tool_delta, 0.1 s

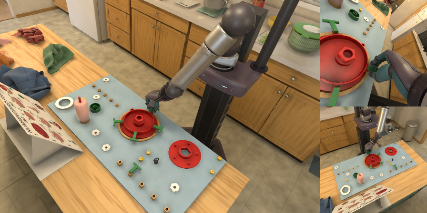R 32 785 762, 6 100 4, -70 1 72, 7, tips 15 35 124, 24 56 125, 7 57 125, -11 43 56, -22 42 51. Base. Camera 843, 6 71 71, 100 -9 0

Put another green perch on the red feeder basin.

R500500500500500500493t500502500i500499500m500499500r500500500l501499501
